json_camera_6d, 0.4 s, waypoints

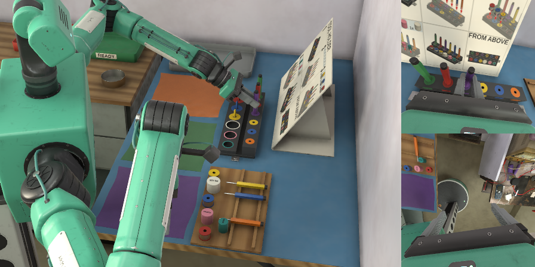R -80 145 1170, -8 80 59, 16 60 -79, 110. L 175 -101 1901, 81 55 22, -19 59 -78, 14. Base. Camera 1158, 0 -80 -60
{"right": {"position": [-0.080, 0.145, 1.170], "rotation": [0.983, -0.037, 0.177, 0.164, 0.596, -0.786], "gripper": 0.110}, "left": {"position": [0.175, -0.101, 1.901], "rotation": [0.562, -0.587, -0.583, -0.190, 0.594, -0.782], "gripper": 0.014}, "base": [0.000, 0.000, 0.000]}

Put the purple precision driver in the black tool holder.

{"right": {"position": [-0.080, 0.146, 1.170], "rotation": [0.983, -0.038, 0.177, 0.164, 0.597, -0.785], "gripper": 0.110}, "left": {"position": [0.175, -0.101, 1.901], "rotation": [0.562, -0.587, -0.583, -0.190, 0.594, -0.782], "gripper": 0.031}, "base": [0.000, 0.000, 0.000]}
